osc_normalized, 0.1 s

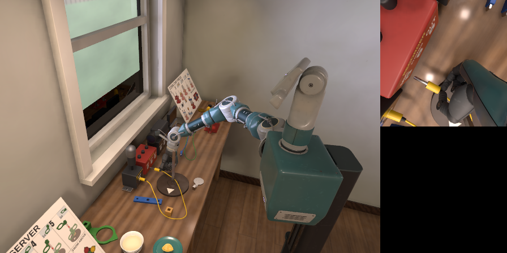R 513 -427 43, 33 70 -63, -15 -62 -77, 0, tips 17 36 107, 19 52 109, 6 44 68, -10 42 60, -21 41 54. Base. Camera 312 648 1006, 5 -85 -52, -99 -9 6

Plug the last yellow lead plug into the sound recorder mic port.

[0.017, -0.009, 0.002, 0.002, 0.017, 0.032, 0.99, 0.000, 0.000, 0.000, 0.000, 0.000, 0.000, 0.000, 0.000, 0.000, 0.000, 0.000, 0.000, 0.000, 0.000, 0.000, 0.000, 0.000, 0.000]
